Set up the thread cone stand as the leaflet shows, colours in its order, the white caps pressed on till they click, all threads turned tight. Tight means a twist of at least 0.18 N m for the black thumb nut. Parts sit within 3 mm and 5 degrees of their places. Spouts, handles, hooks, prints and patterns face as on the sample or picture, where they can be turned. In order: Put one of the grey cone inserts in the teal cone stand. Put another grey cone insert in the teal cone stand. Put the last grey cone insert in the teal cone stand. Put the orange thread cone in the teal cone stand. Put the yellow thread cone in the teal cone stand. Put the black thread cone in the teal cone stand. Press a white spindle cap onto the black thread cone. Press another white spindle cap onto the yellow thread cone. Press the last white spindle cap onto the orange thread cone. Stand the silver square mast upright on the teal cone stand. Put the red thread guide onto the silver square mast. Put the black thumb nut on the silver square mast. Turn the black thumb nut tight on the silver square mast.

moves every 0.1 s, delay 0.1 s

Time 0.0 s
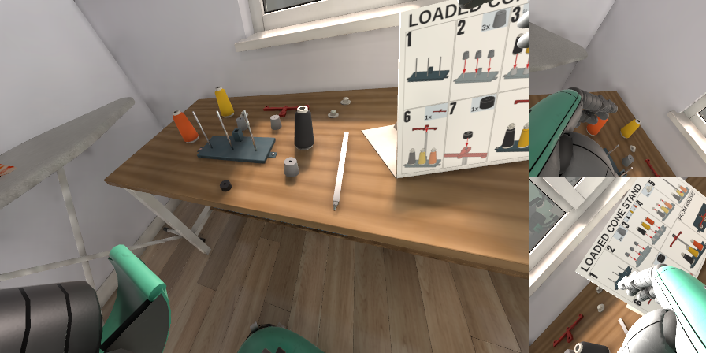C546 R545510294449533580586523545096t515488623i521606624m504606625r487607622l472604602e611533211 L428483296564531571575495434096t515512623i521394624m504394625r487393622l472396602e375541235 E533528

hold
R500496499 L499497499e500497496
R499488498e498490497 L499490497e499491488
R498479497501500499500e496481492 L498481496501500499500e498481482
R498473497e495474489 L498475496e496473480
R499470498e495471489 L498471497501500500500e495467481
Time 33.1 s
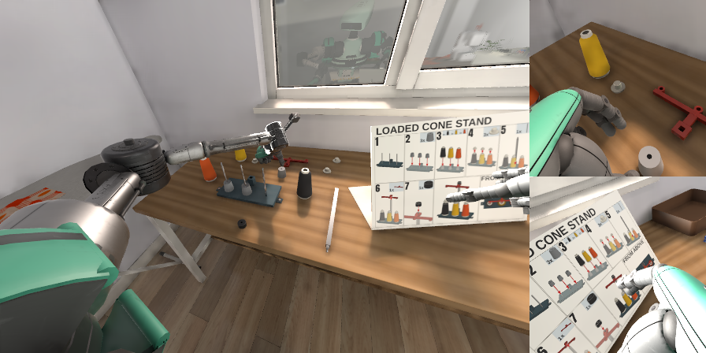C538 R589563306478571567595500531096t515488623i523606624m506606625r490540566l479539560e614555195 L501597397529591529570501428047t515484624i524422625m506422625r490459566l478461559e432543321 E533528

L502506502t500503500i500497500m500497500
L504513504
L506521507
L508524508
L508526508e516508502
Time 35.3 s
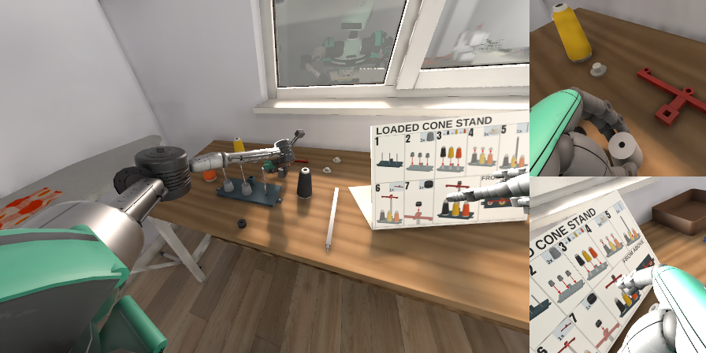C538 R589562306478571567595500531096t515488623i523606624m506606625r490540566l479539560e614555195 L506614402529591529570500428027t515475624i524433626m506433625r490459566l479461559e442549322 E533528

Lr500500497
L500496499t502479494i499511497m499511496r500500497l501500498
L499490499l501499498
L497480497t501480494r500500497l500500498
L495469493r500500497l500500498
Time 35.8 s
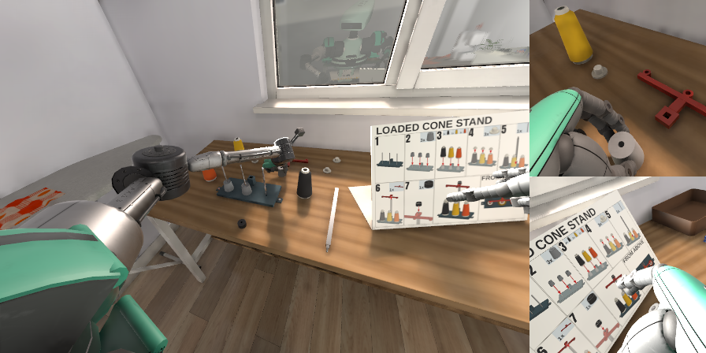C538 R589562306478571567595500531096t515488623i523606624m506606625r490540566l479539560e614555195 L505610402529591529570501428025t515474624i524434626m506434625r490460561l479460555e440547322 E533528

L492461487500501500500
L488456481500502499500i498511497r500499497l500499498
L485455477500502500500e470481494
L483455474500502500500e469481492
L481458472r500499498l500499499e469484490
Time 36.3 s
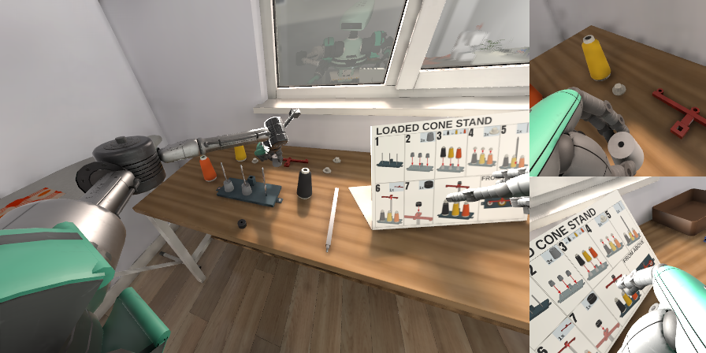C538 R589562306478571567595500531096t515488623i523606624m506606625r490540566l479539560e614555195 L499588392530591529568501427025t515474624i524434626m506434625r490459557l478459552e427539320 E533528

L478461470499501500500e467488487
L476463469
L473467468r499498499
L471474465
L471480462
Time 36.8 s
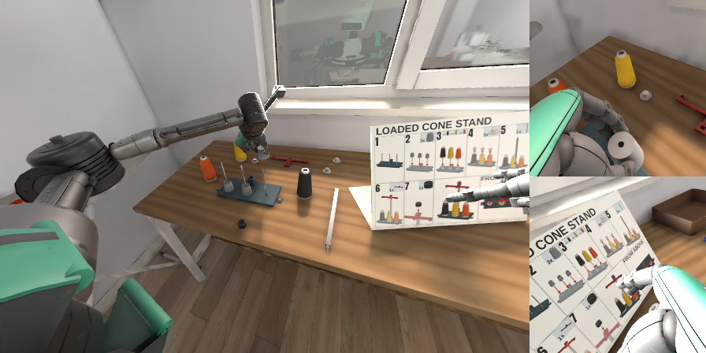C538 R589563306478571567595500531096t515488623i523606624m506606625r490540566l479539560e614555195 L488572378530591528567501426025t515474624i524434626m506434625r490457556l478458551e413535314 E533528

L475489462499499500500
L481499464499498500500
L489509471500498500500
L496515481500498500500
L502515491
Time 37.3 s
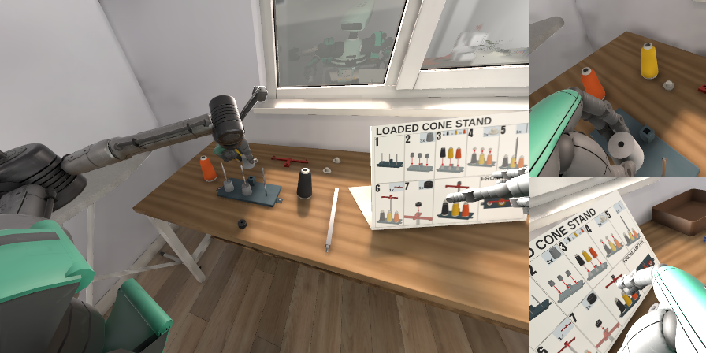C538 R589563306478571567595500531096t515488623i523606624m506606625r490540566l479539560e614555195 L478570361530591529569501428025t515474624i524434626m506434625r490457556l478458551e400535305 E533528

L505512500499499501500
L505508503
hold
hold
hold
